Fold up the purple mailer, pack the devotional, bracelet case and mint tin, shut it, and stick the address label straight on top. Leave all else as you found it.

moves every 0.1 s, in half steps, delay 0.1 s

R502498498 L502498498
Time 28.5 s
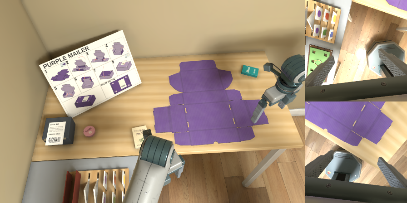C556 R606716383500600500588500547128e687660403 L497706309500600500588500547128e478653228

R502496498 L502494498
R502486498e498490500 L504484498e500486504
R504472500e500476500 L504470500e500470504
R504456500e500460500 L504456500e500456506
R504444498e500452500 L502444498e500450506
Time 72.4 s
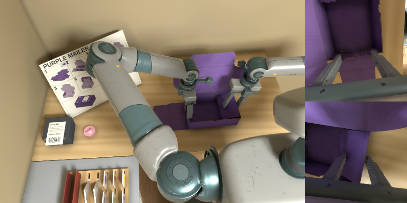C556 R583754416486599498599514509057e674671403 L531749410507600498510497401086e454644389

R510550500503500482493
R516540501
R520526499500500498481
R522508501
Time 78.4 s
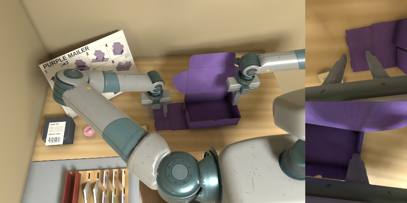C556 R586748417501600500600499509000e668665407 L496761408506600501599494509055e430651369

hold
L502520502
L502540504e510520510
L506544502e513520515
L510528502
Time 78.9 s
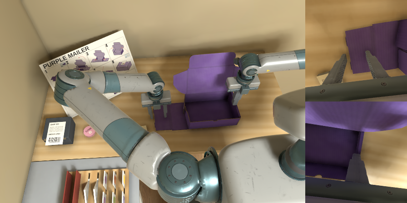C556 R586748417501600500600499509000e669665407 L497765408506600501599494509055e431654370

L516512503
L520504503
L520492503
L516480501
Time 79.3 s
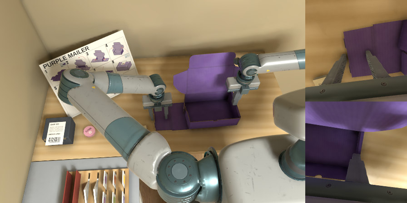C556 R586748417501600500600499509000e668665407 L498767408505600500599495509057e433654372

L512460500
L514444501
L520438503
L526440503
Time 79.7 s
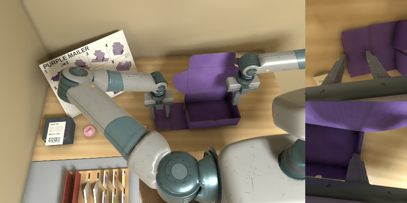C556 R586748417501600500600499509000e668665407 L499760408505600501599495509056e432650371

L534448503
L538454503e515474515
L538466503500500494500e512482510
L534476503500500492487e508490506
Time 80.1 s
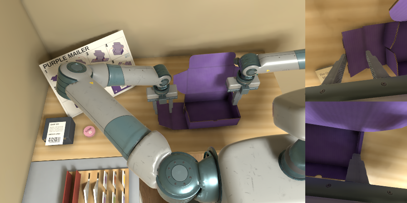C556 R586748417501600500600499509000e668665407 L504751409505600500599495509056e434646373

L530486503500500492500e502500502
L528490503502500492500e502500502
L522494503
hold
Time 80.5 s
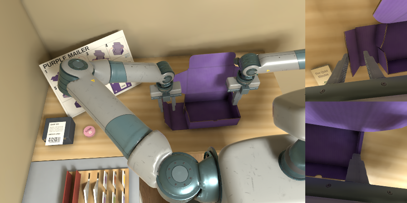C556 R586748417501600500600499509000e669665407 L509749409509600501599491510044e435645374

hold
L504500502500500498486
hold
hold
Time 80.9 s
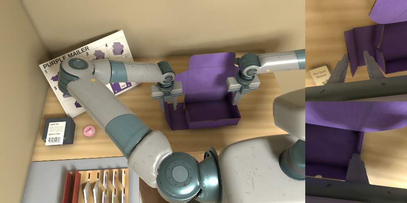C556 R586748417501600500600499509000e669665407 L509748409509600501599490510030e435645374

hold
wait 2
R502526496 L474496499500500488500
R502522496 L444494498501500478491
L412506495503500470500
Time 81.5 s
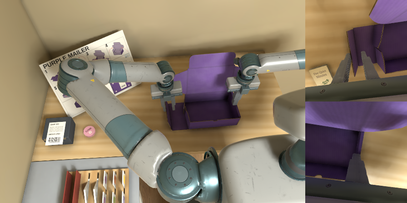C556 R586748417501600500600499509000e668665407 L507748409513599501599487510028e429646368

L402526490503500468488
L408554491503500470500e436542404
L424570493503500476500e460546432
L456578496503500484500e483544467
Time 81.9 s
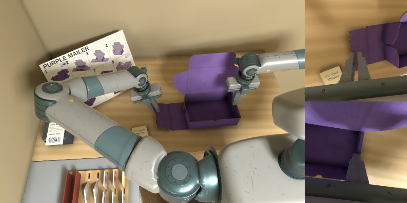C556 R586748417501600500600499509000e669665407 L490754408532595502594468509009e416653350

L490572498502500490500
L532542503
L564508506
L584474509
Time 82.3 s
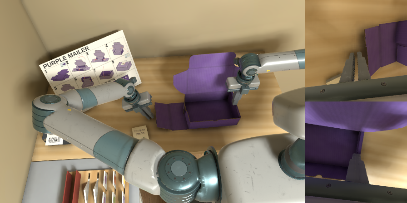C556 R586748417501600500600499509000e669665407 L490765408538592503592462509009e418659351

L586452507500500502507e528476549
L588442507
L586440507500500500510
L586444507
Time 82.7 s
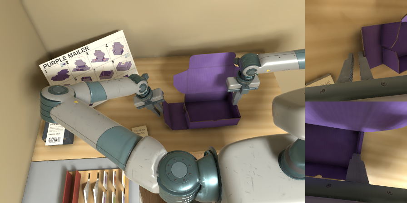C556 R586748417501600500600499509000e669665407 L504757409537593504592463509025e422654359

L592450509500500498509
L602462510e552484564
L610476510500500498508e561490570
L610496510500500506500e583494585
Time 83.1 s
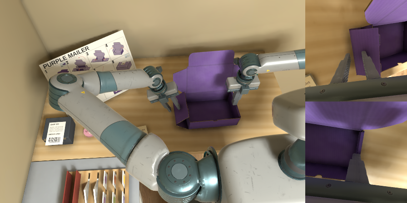C556 R586748417501600500600499509000e669665407 L521748411537593504592462509041e431651370

L598516510497500518516e601494596
L566530506497500534500
L534536503496500544500
L508540500496500548500
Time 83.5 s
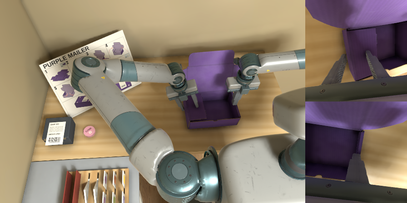C556 R586748417501600500600499509000e669665407 L535750412529596503595471509057e445650382

L496542500496500542493
L492548500497500530500
L490550500499500516491
L484540497500500508500
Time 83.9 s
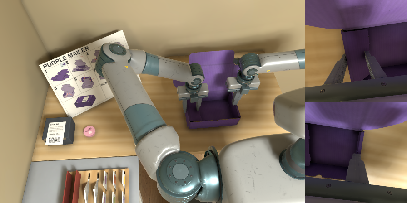C556 R586748417501600500600499509000e669665407 L536757412503600500599497510050e462649393

R502522496 L482528495500500502490
L478512497500500500481e486502493
L482504497500500498466
L486500497
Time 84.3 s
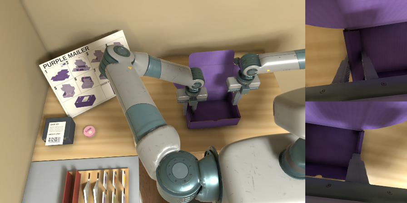C556 R586748417501600500600499509000e669665407 L533762412501600500600499509026e462651393

L488498498
L490494498
L492494498
L494494498
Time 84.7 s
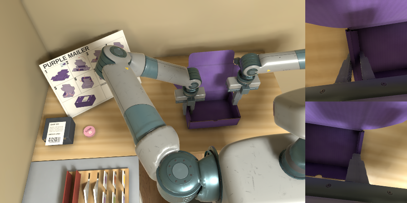C556 R586748417501600500600499509000e669665407 L532762412502600501600498509017e460651392

hold
hold
hold
L504510500
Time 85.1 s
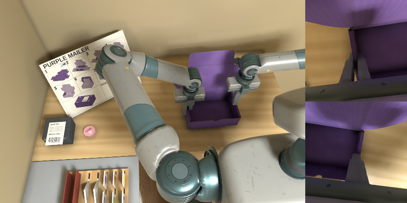C556 R586748417501600500600499509000e669665407 L531762412500600500600500510009e461650393

L504524500
L504528500
L504532500
hold
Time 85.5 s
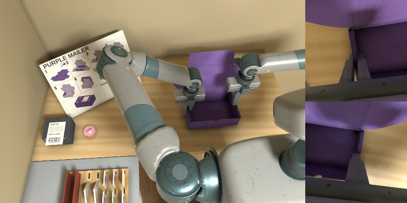C556 R586748417501600501600499509000e669665407 L531762412499600500600501509009e461651393

hold
hold
hold
L504514498
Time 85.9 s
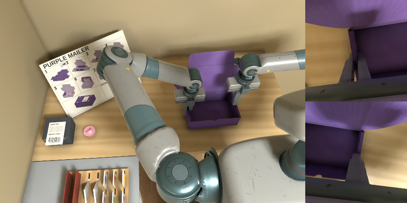C556 R586748417501600501600499509000e669665407 L531763412499600501600501509009e461652393

L504504498498500498517
L504500498
hold
hold
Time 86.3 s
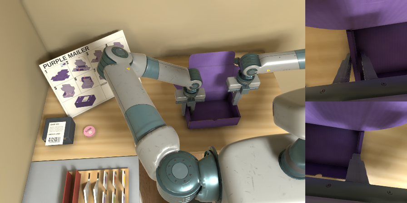C556 R586748417501600500600499509000e669665407 L532763412500600500600500509026e461652393

L500490498
L500460500e498470498
L500426500e490446494
L500402500e490432492
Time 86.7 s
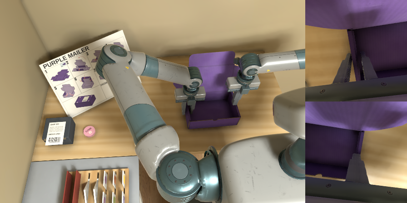C556 R586748417501600500600499509000e669665407 L531757412500600500600500509026e460647392

L502402498
L506434500
L508474500500500500474
L508502502
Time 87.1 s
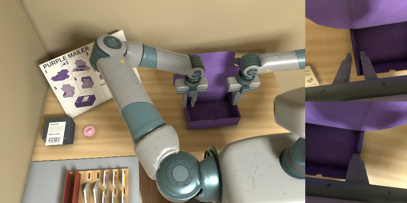C556 R586748417501600500600499509000e669665407 L532744412500600500600500509019e459639391

L504514502
L502522500
L500528498
L500534498
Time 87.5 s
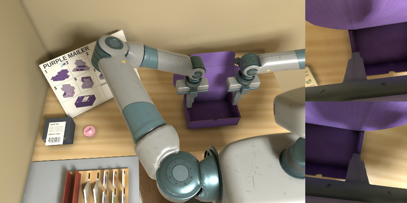C556 R586748417501600500600499509000e669665407 L532747412500600500600500510000e459640392

L500536498
L500532500
hold
L498530498498500500500
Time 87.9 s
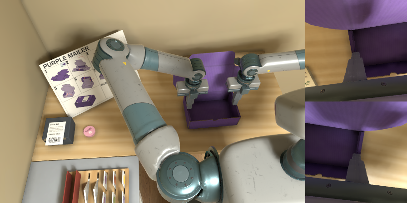C556 R586748417500600501600500509000e669665407 L533749412500600501600500510000e460642392

hold
hold
R502488496 L498492498
R510460498498504500500 L492460496e488468490
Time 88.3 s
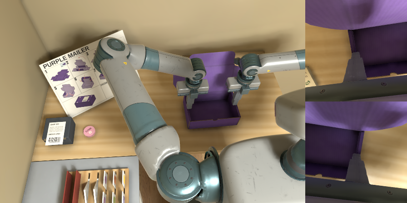C556 R586748417500600501600499509000e669665407 L533749412499600501600500510000e460642392

R548452512500532502500 L457454476500498498500
R589458525502562502518 L416464449500494500519
R619478536500584500500 L385486428500492500500
R624490549500592500535 L375498427500492500534e387498414
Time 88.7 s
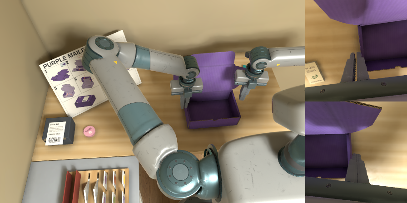C556 R599742421500600500598500479018e681661402 L521743406500600500599500512019e448637384

R620498562500592500500 L372504431500492500500e389504404
R611502572500592500518 L374506433500492500519e390516392
R585504589500592498500 L376504433500492500500e390534378
R554502606500592498508 L375504429498492502519e391540364
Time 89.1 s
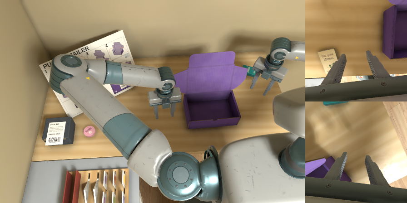C556 R619742434500600500570500428053e693661394 L498743394501600501599499517058e426639363

R523504623500592498500 L375504429498492502500
R507506632502592500507 L380504434498492502519
R499508636502592498500 L420502455500494500500
R499506638504592498507e408506551 L463500477
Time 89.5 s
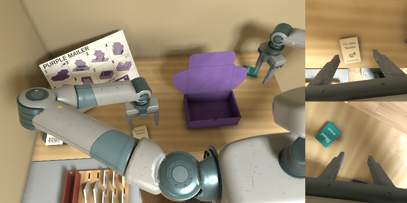C556 R622742457500600499519499402068e684663400 L477744382501600500598499522097e411645339

R499506636504590498500 L492500494
R499506630504586500507
R499504590504560500500
hold
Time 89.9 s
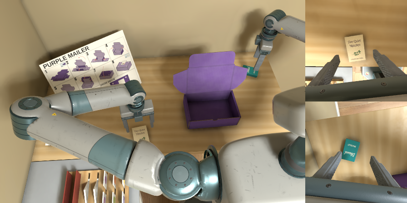C556 R623744478500600499471498404082e671663406 L476744382501600500598499522097e410645337

hold
hold
hold
R500500500500500500500
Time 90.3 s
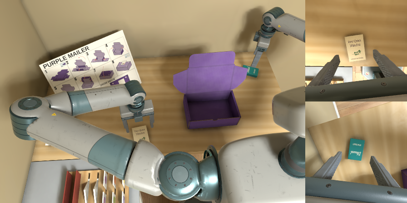C556 R622744481500600500464500407082e666664408 L476744382500600500598499522097e410645337

hold
hold
hold
hold
hold
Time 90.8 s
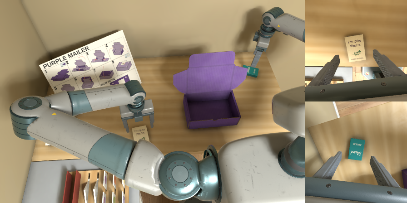C556 R622744481500600500464500407082e666664408 L476744382500600500598499522097e410645337

R504498498 L500496496
hold
hold
hold
L502534496
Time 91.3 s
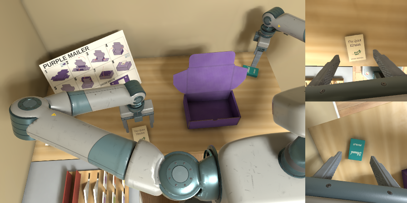C556 R623744481500600500464500407082e666664408 L476744382500600500598499522097e410645336

L502568496e507544522
L502594494e511558524
L502596496500500500496
R500498496 L500578498
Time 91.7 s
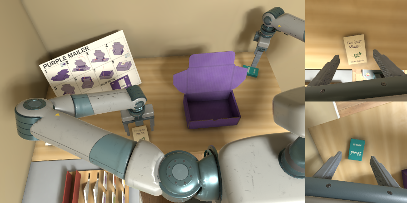C556 R623744481500600500464500407082e666664408 L476756381500600500598500522097e412653340

L500558498502500500494
L502534498502500500494
L502518496500500500496
L502506498
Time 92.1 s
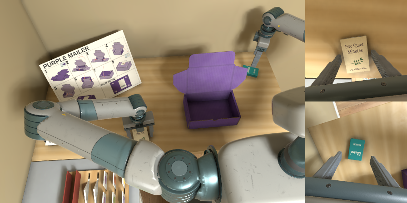C556 R622744481500600500464500407082e666664408 L476766381500600500598500522086e413657342

hold
hold
L500498500502500500494
hold
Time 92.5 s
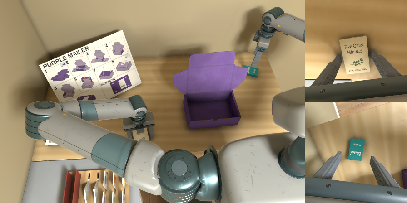C556 R622744481500600500464500407082e666664408 L476767381500600500598500522079e413657342

L502498498500500500494
hold
L502498498500500500494
hold
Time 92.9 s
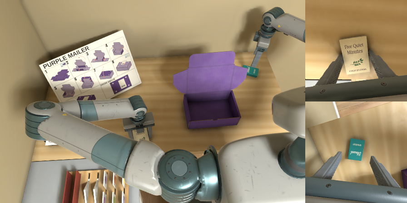C556 R622744481500600500464500407082e666664408 L476767381500600500598500522070e413657342

L500498498500500500494
hold
L500496498
L502484498
L502466498
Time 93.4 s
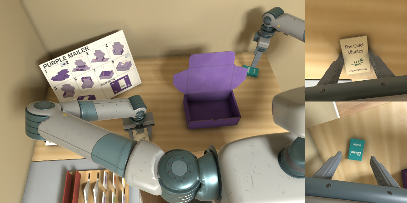C556 R622744481500600500464500407082e666664408 L476767381500600500598500522070e413657342

L502440498
L502422498e491464484
L502424498e492462488
L502438498
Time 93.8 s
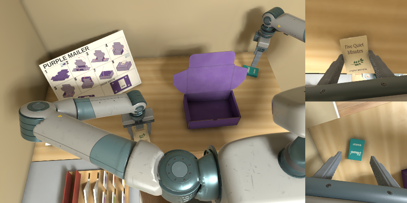C556 R622744481500600500464500407082e666663408 L476754381501600500598499522070e411652338

L500464498
L500482498
hold
hold
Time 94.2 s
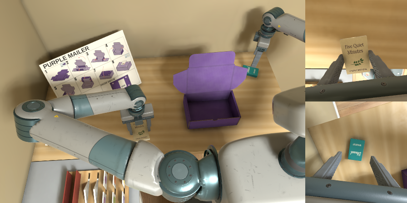C556 R622744481500600500464500407082e666664408 L476750381501600500598500522070e410650337

hold
R502498498 L538468511500502502500
L573442525
L609442536500504502500
L623464543500506500500e575478629
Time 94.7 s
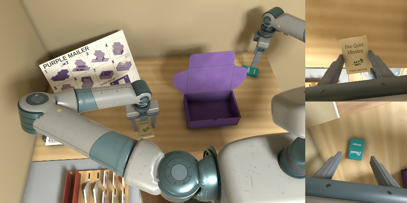C556 R622744481500600500464500407082e666664408 L483744384500600500598500521070e413648343

L630484545e587486633
L632492545500506498500e599490630
L634496545
L634498545502506498500
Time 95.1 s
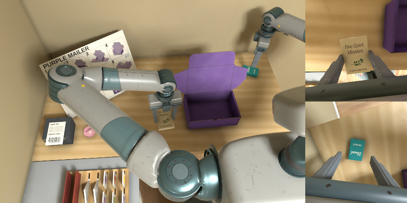C556 R623744481500600500464500407082e666664408 L509741393500600499598501517070e433645372

L634498545
L634498545502506498500e623504593
L634498545
L632498545500506500500
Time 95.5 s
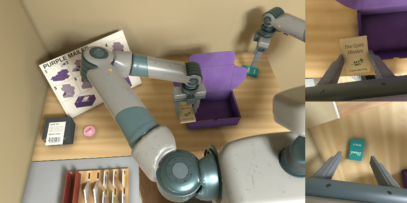C556 R623744481500600500464500407082e666663408 L534741402500600500599500515070e455645389

L632500545
L632498545502506498500
L628498545502506498500e623512543
L621504540e617514536
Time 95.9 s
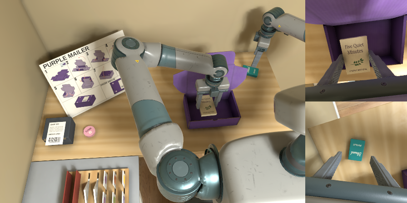C556 R623744481500600500464500407082e666663408 L555741409499600499599501512070e472647398

L591528531e593524525
L557550520502502498500e562540512
L524574507
L504576502
